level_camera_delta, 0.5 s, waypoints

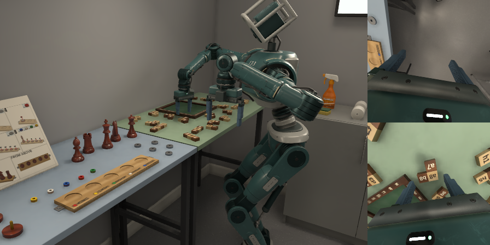R 8 514 1784, -1 100 1, -77 0 -64, 73. L 152 360 1145, 0 100 -1, 83 0 -55, 110. Base. Camera 1373, 1 31 95, 100 -2 0

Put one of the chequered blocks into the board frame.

R500535506499501499500 L500500500 B500500500
